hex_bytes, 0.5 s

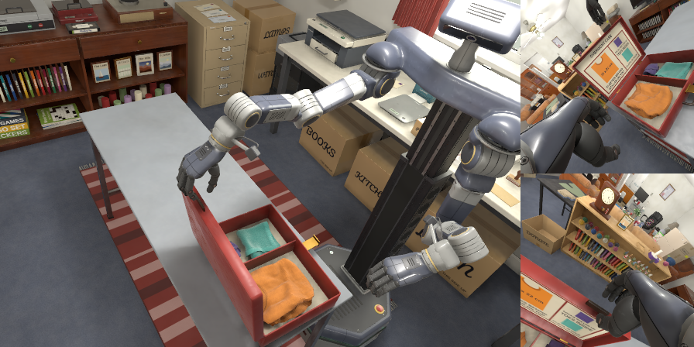R -57 702 661, 3 100 2, -85 4 -52, 30, tips 15 24 124, 21 69 125, 4 69 125, -13 70 122, -27 72 109. L 441 842 522, -14 99 -1, 98 14 12, 45, tips 15 -17 124, 21 -77 125, 4 -77 125, -13 -77 122, -27 -79 109. Base. Camera 1120, 9 68 73, 99 -13 0

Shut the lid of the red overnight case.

8108D78578477FB7FEAF18008008008008008008008008008008008008008008007FD803800800800800884800800800800800800800800800800800800800800800800800800
